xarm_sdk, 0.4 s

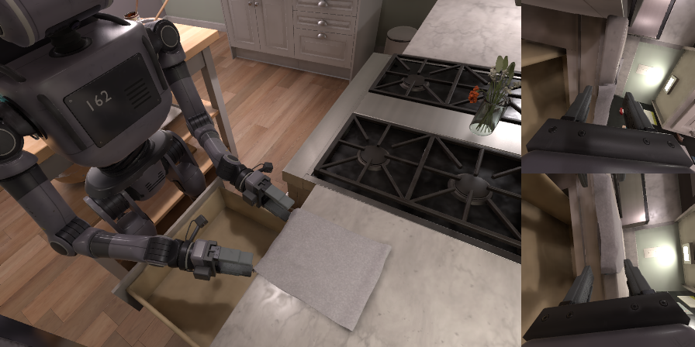R 581 -119 906, 89 42 -17, 15 6 99, 56. L 586 54 913, 98 -12 -16, 16 0 99, 56. Camera 833 -293 1537, -45 50 -74, 83 55 -13
right.set_servo_cartesian([581.3, -119.0, 906.4, 99.6, -0.4, 115.1])
right.set_gripper_position(504)
left.set_servo_cartesian([586.2, 53.6, 912.8, 99.3, 0.8, 83.2])
left.set_gripper_position(505)

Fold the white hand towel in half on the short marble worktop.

right.set_servo_cartesian([603.2, -110.8, 908.4, 98.0, -0.2, 114.4])
left.set_servo_cartesian([608.2, 48.4, 914.9, 97.4, 0.8, 83.9])
